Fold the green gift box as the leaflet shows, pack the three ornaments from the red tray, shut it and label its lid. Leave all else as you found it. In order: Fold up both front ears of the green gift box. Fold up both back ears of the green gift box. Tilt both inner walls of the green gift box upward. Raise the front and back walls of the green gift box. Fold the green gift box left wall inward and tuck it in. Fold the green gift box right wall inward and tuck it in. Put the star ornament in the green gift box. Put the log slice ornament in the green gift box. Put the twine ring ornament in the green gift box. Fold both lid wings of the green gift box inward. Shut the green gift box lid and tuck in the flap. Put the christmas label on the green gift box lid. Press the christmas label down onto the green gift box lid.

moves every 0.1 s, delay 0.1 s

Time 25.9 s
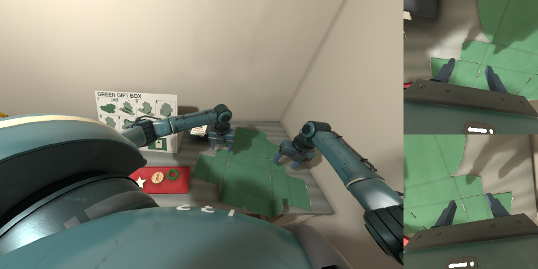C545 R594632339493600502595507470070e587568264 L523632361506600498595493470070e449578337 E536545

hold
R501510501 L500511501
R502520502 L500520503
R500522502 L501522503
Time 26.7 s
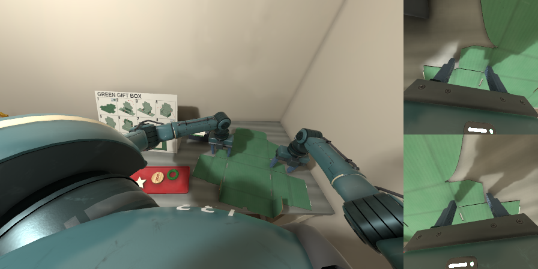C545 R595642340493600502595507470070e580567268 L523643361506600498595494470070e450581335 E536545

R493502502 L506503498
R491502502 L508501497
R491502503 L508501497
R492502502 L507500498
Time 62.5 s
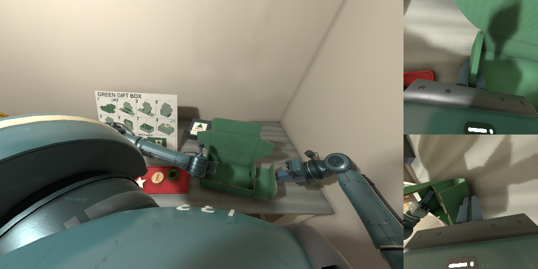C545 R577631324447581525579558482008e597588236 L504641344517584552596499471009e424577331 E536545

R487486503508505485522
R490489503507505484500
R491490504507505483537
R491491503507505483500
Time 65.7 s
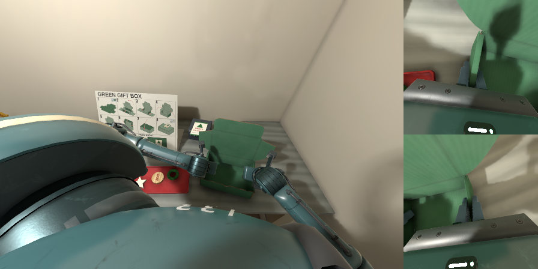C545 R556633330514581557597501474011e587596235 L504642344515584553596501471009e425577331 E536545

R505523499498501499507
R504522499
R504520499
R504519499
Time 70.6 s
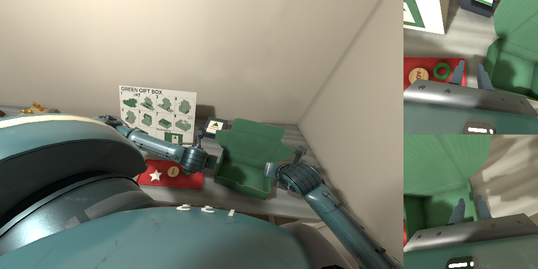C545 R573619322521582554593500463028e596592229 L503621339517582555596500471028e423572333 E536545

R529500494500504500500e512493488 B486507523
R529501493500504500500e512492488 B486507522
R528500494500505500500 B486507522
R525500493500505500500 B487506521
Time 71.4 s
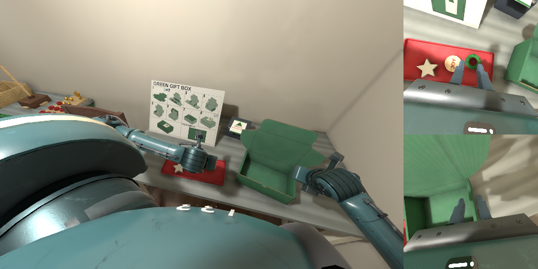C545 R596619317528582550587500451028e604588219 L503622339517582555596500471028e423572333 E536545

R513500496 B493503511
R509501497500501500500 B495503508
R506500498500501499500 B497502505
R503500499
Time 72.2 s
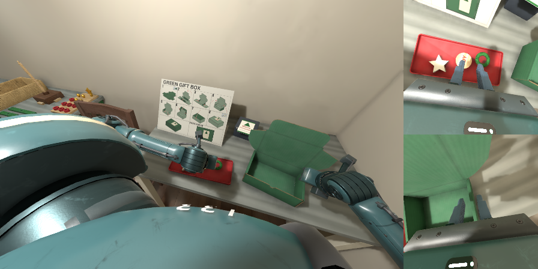C545 R602619315530582549586500448028e606587217 L503622339517582555596500472028e423572333 E536545

E491500
E468500
E439500
E418500
E418500
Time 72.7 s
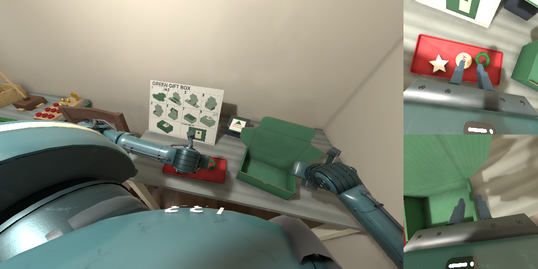C545 R589619330522582553592500462028e607587233 L486622338508582557599500487028e409572320 E527545

E439500
hold
hold
hold
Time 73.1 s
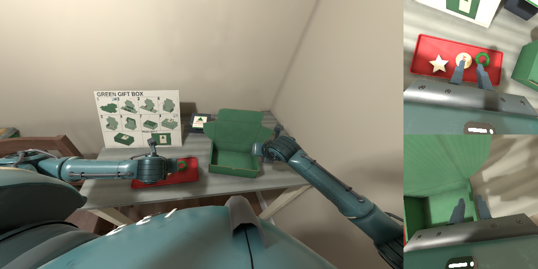C545 R563619349509582557599500486028e604587260 L462622332494582557599500511028e390572295 E513545

hold
hold
hold
R503496500500494501512 L490504499494501500540
R507491500499488502500 L479507497488502499540
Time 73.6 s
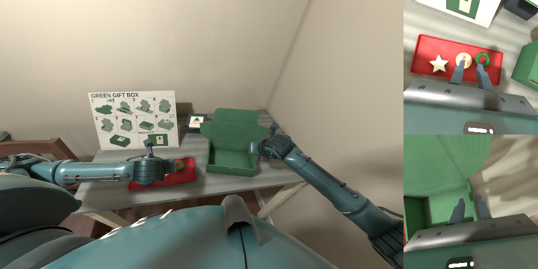C545 R561619350508582557599500487028e604587261 L460622331493582557599500513028e389572294 E512545

R510488499498484503500 L471508496485502498540
R510487499498482503500 L468509495483502498536
R511486499499481503500 L467510495481502498500
R511486499499481504500 L468509495481502498500
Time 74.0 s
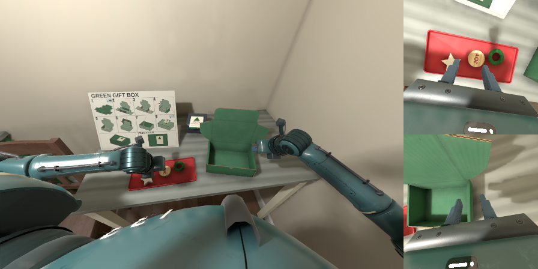C545 R565615349492583555600503509040e611581258 L449625330496592539600501510056e380561288 E512545

R511486499498481504500 L473507495484502498500
R510486498498481503500 L479506496488501498500
R510486498498481503500 L488503498493501499500
R511487498498482503500
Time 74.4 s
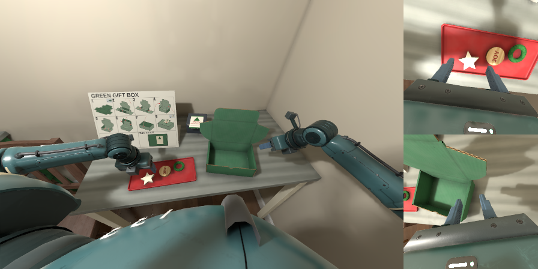C545 R569609349473583548593509536040e617574256 L437629328499599516600500508074e375553283 E512545

R510489498499484503500 L499500500
R507491498499487503500
R504494499
R501498500500498500500
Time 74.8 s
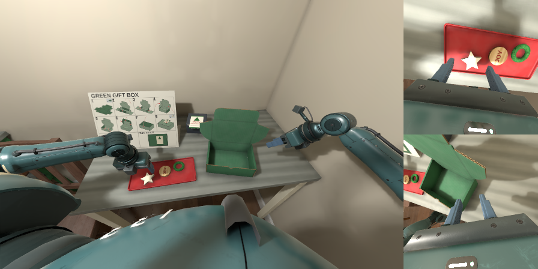C545 R574604348459583539581513556040e619571256 L435629328499599514600500507074e375552283 E512545

hold
hold
L501511499500500500497
L501522499500500500496
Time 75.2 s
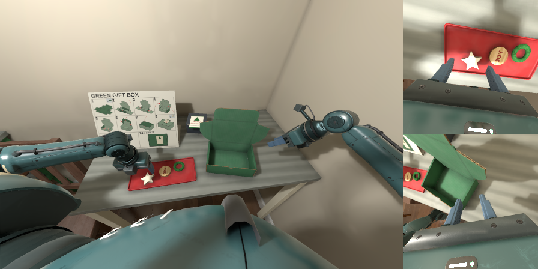C545 R574603348459583538580513558040e619571256 L435629328499599514600500507074e375552283 E512545

L501525499500501500500
L501522499500501500497
L501519499
L500516500
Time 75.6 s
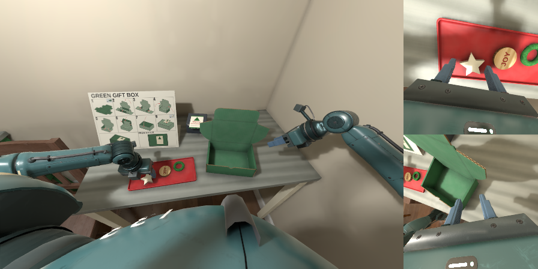C545 R574603348459583538580513558040e619571256 L436640327499599514600500506067e377558284 E512545

L500509500
hold
hold
L500500500500500500497
L500500500500500500496
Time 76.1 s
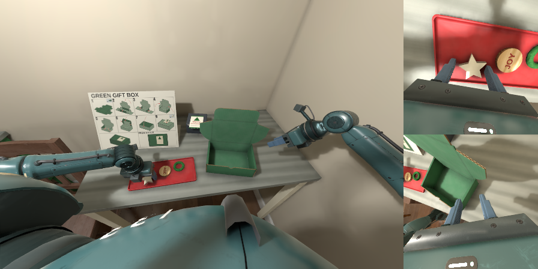C545 R574603348459583538580513558040e619571256 L436643327499599514600500506067e377559284 E512545

hold
L500500500500500500497
hold
L500500500500500500497
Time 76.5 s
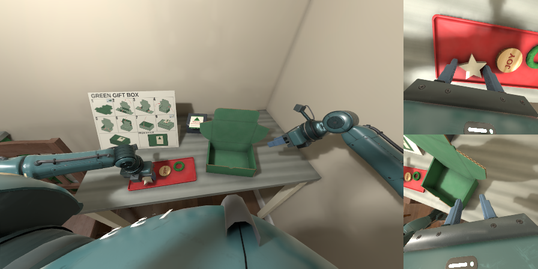C545 R574603348459583538580513558040e619571256 L436643327499599514600500506060e377559284 E512545

hold
L500500500500500500497
hold
L500500500500500500497
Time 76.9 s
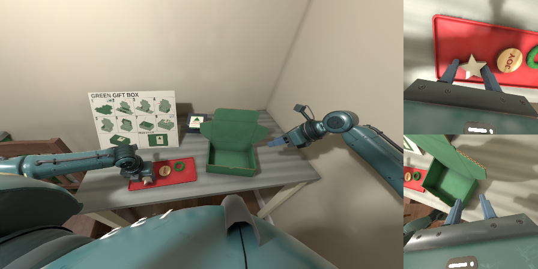C545 R574603348459583538580513558040e619571256 L436643327499599514600500506054e377559284 E512545

hold
hold
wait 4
R501498503500494499500 L500483500
R502495506501489498500 L503467501
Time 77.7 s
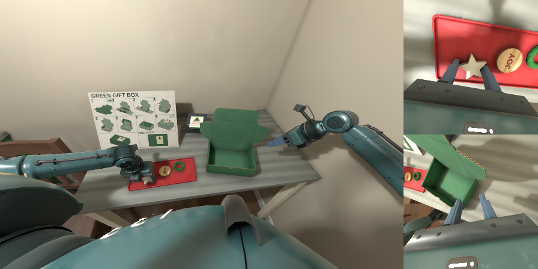C545 R574603348459583538580513558040e619571256 L436643327499599514600500506053e377559284 E512545

R503492509502485498500 L514463507500502500500
R503492511502483498500 L527468514500504500500e512504520
R503491512502483498500 L538477520500505500500
R503491511502483498500 L544485523500505500500
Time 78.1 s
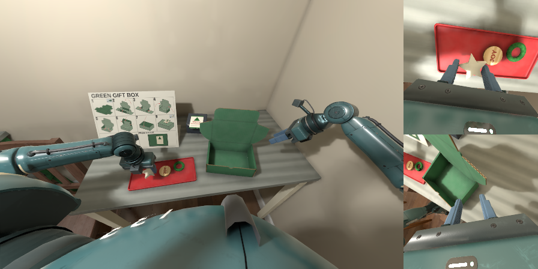C545 R575601351454583531567510573040e617569263 L442629330500599514600500503053e378557287 E512545

R504491511502483497500 L547489524500505500500
R504492511502483497500 L546490525500505500500
R504492511502483497500 L546490524500505500500
R504491511503482498500 L547490524500506500500
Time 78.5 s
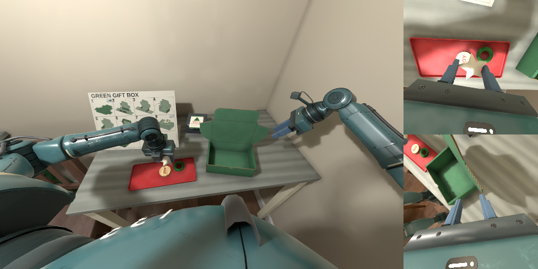C545 R577597356451585521547506588040e612565272 L461623340501599514600500496053e393565302 E512545

R504491511503483498500 L548491521501505500500
R504492510502484497500 L549493518501504500500
R503493509502486497500 L551495513
R503494507501489498500 L552498509500501500500
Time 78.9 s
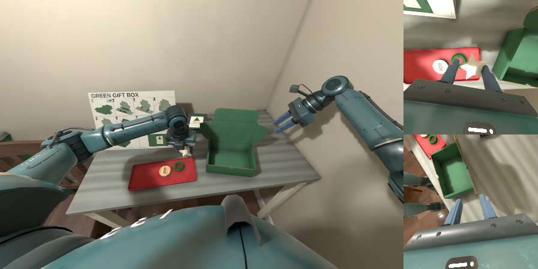C545 R578593361450586511523502597040e607560281 L482620350501599514599500488053e412569314 E512545

R502497504501494499500 L552500506e548500515
L552501505e548498512
R500500500500500500500 L552500505
L553500504
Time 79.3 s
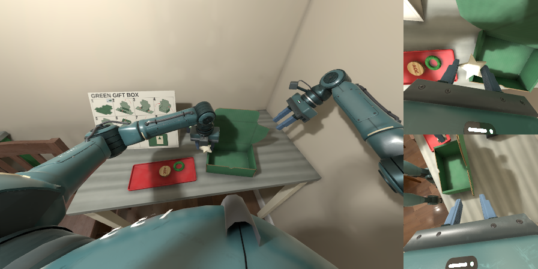C545 R579591363451587506512500599040e603556285 L505619353501599514599501488053e434570321 E512545

L553501504
L552501504
L553503504500500499500
L549509504
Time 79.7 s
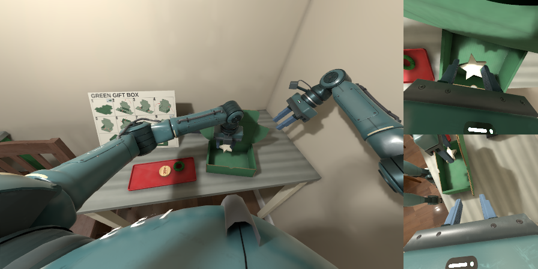C545 R579591363451587506513500599040e603556285 L531620355501599514599501488053e463567320 E512545

L535525503
L519540503
L507543502
L501538501
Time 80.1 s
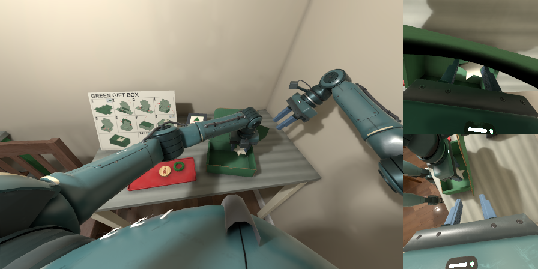C545 R579591363451587506513500599040e603556285 L544632356501599513599500488053e478569313 E512545

L499529500
L500519500
L500510500
hold
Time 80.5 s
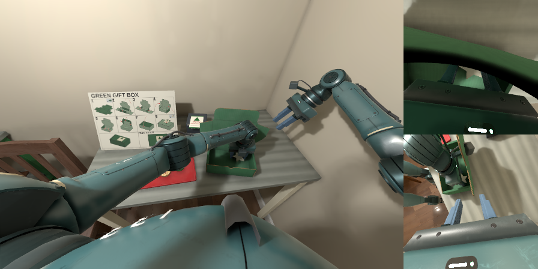C545 R579591363451587506513500599040e603556285 L544642356502599514599500487053e480571310 E512545

hold
hold
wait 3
R501500500
hold
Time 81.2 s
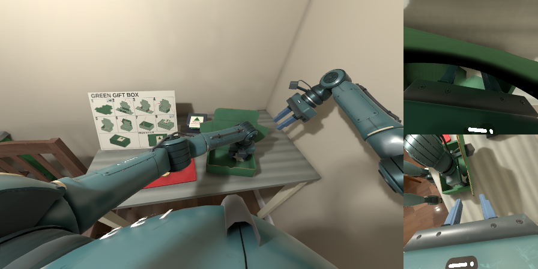C545 R579591363450587506513500599040e603556285 L544643356502599514599500487053e480571310 E512545

hold
hold
L500500500500500500510
hold
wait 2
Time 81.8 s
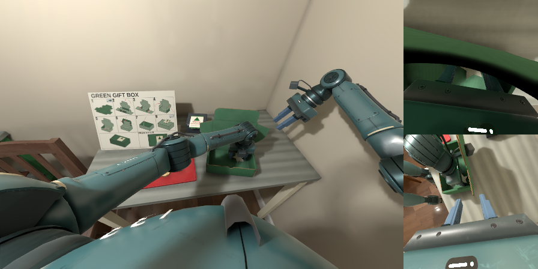C545 R579591363450587506513500599040e603556285 L544643356502599514599500487062e480571310 E512545

hold
hold
L500492500e497495505
L500477500
L499463500
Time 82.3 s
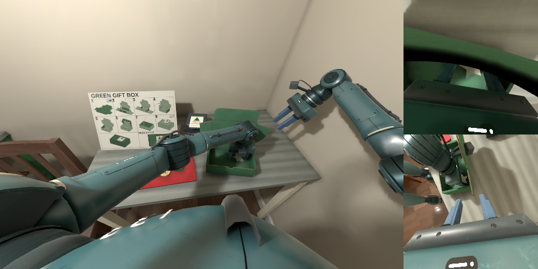C545 R579591363450587506513500599040e603556285 L544640356502599514599500487063e480571311 E512545

L499454500
L489457499500500500511
L472468498
L458483497e452503515
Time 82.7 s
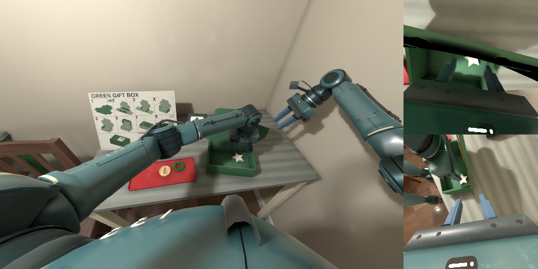C545 R579592363450587506513500599040e603556285 L540622356502599514599500487067e473566317 E512545

L451493496
L449499495
L449501495
L448501496
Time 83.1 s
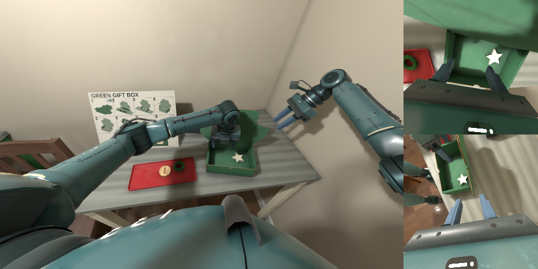C545 R579591363450587506513500599040e603556285 L517619354502599514599499488074e445569322 E512545

L448501496
L449501495e451499493
L449501495e452497490
L450502494500501501500e453496487
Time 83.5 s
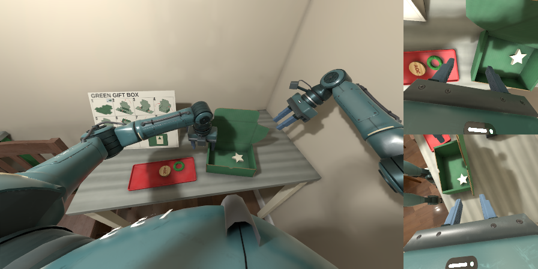C545 R579591363450587506513500599040e603556285 L498619352502599514599499488074e429570320 E512545

L450505491
L453508487500504500500
L454511483500507500500
L455514480500509500500
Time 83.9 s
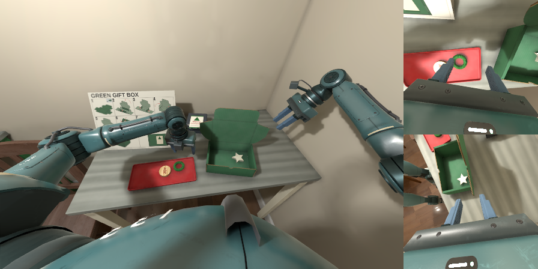C545 R579591363450587506513500599040e603556285 L474622346503599514598500481074e404568309 E512545

L457516479500510500500
L462515481500509501500
L469512484500507501500
L479508489500505500500
